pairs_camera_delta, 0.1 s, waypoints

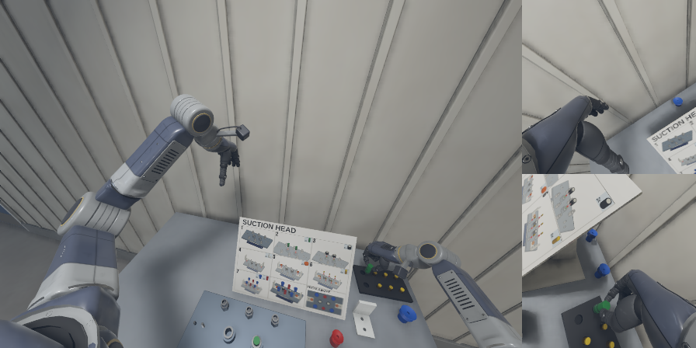R 425 353 673, 0 84 54, -46 -48 75, 4, tips 15 32 124, 16 59 125, 7 44 66, -10 41 59, -21 39 54. L -102 -6 568, 0 84 54, -25 52 -82, 96, tips 15 12 123, 21 -106 124, 4 -106 125, -13 -107 122, -28 -104 102. Base. Camera 768, 0 -84 -54

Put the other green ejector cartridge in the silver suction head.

R: position x=-21 y=-12 z=-73 rotation rx=-0.4 ry=-5.4 rz=-3.3 grip=-4 thumb thumb_x=+2 thumb_y=+18 thumb_z=-7 index index_x=+3 index_y=-17 index_z=-7 middle middle_x=+0 middle_y=+0 middle_z=-3 ring ring_x=+0 ring_y=+1 ring_z=-3 little little_x=+0 little_y=+0 little_z=-1 | L: position x=+0 y=+0 z=-1 rotation rx=+0.1 ry=+0.0 rz=+0.0 | base forward=+0 left=+0 turn_left=+0.0
